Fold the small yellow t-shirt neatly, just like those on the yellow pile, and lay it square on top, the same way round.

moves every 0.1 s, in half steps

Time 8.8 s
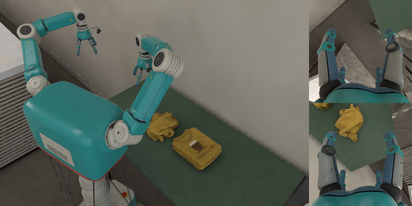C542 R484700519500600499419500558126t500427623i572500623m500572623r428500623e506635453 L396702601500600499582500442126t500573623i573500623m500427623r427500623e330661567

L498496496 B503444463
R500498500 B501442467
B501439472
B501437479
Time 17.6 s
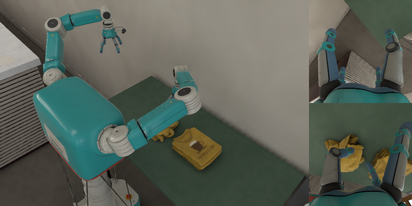C542 R527747523500600500532500405042t500473623i595500610m500528623r405500610e527679451 L429701603500600500568500426126t500573623i573500623m500427623r427500623e360661586

R495512503500492500500t500502500i502500498m500498500r498500498
R493516504500490500500t500503501m500497501
R494520505500488500500i502500498m500499502r498500498
R494524505499486498500t500504501m500497501
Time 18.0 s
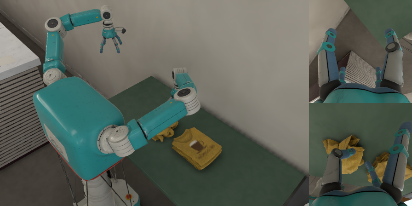C542 R526751524500600500538500408036t500476623i594500610m500525623r406500610e527681453 L429701603500600500568500426126t500573623i573500623m500427623r427500623e360661586

R492528506499482498500t500506498m500492497
R490530507500480500500t500515493i499500500m500479490r501500500
R492532506502480499500t500499500i503500497m500499500r497500497e497514511
R493536504502480499500t500496502i503500497m500505503r497500497
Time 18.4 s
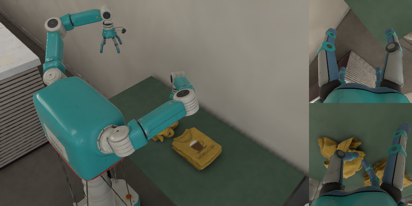C542 R525759525501600500551499414013t500486620i592500612m500512618r408500612e527685456 L429701603500600500568500426126t500573623i573500623m500427623r427500623e360661586

R495536503500480500500i506500495r494500495 L497498499
R498538501500482500500t500497501i503500497r497500497
R497536499500486500500i503500497r497500497
R497536499500490500500i503500498r497500498
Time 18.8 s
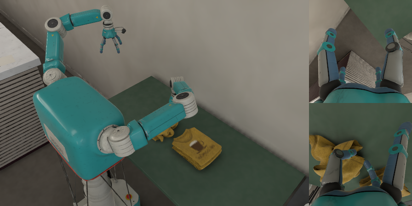C542 R524768526500600500563500422029t500478623i593500611m500521623r407500611e526690457 L429702604500600500568500426126t500573623i573500623m500427623r427500623e360661586

R497534499i502500498r498500498
R499532498500498500500i503500497r497500497
R499530498
R498528496500498500500i501500499r499500499
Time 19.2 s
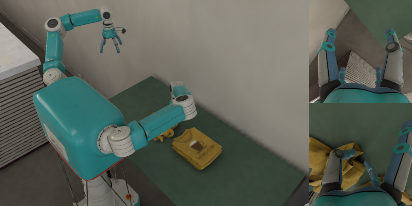C542 R524776526500600499564500423030t500478623i596500608m500521623r404500608e526695458 L429702604500600500568500426126t500573623i573500623m500427623r427500623e360661586

R498524496
R499518498502498499500
R499514498
R499508498r501500501
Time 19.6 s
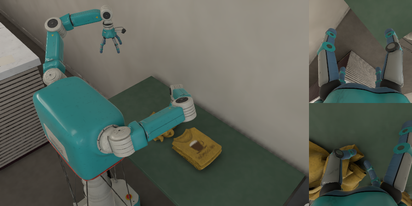C542 R524780526500600500565500424030t500478623i596500608m500521623r403500607e526698459 L429702604500600500568500426126t500573623i573500623m500427623r427500623e360661586

R499504498
Rr502500502
R497500499
Rr503500503
